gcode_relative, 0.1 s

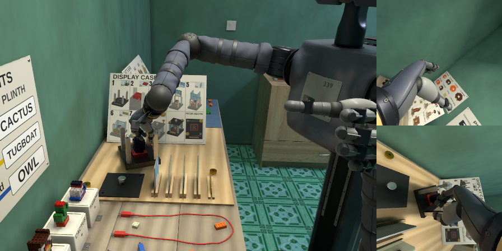R 537 -309 149, -32 -24 -92, 54 -84 3, 18, tips 15 30 124, 24 63 125, 6 64 124, -10 40 65, -22 39 59. L 516 364 481, 95 -28 14, -25 -95 -21, 96, tips 15 12 123, 21 -106 124, 4 -106 125, -13 -107 122, -28 -104 102. Base. Camera 792 610 608, -37 -84 -40, -92 40 3

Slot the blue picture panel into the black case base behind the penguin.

T1 G91 G1 X-1.0 Y12.3 Z-1.1 A-0.7 B0.2 C4.1 S19.2
